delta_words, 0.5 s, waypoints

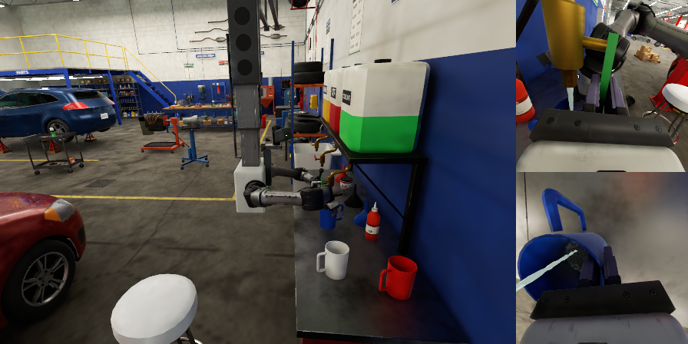R 432 778 1393, 38 91 16, 30 4 -95, 11. L 374 658 1471, -1 -14 -99, -100 3 0, 12. Camera 931, -1 34 94, 100 4 0

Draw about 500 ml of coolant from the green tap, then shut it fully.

R left 1 up 1 tipaway 0 close 11 L left 1 near 1 ccw 1 close 12
